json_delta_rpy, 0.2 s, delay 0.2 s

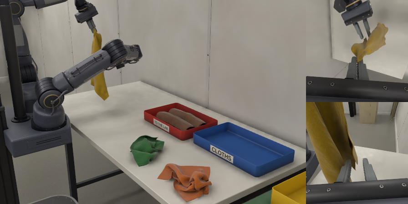R 486 93 1038, -34 85 -41, 93 37 0, 26. L 443 130 1231, 39 0 -92, -92 1 -39, 2. Base. Camera -387 -1706 1504, 52 79 -33, 83 -55 -2

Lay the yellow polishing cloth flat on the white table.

{"right": {"position": {"x": -0.2, "y": 1.4, "z": -1.4}, "grip": 0.00}, "left": {"grip": 0.00}}
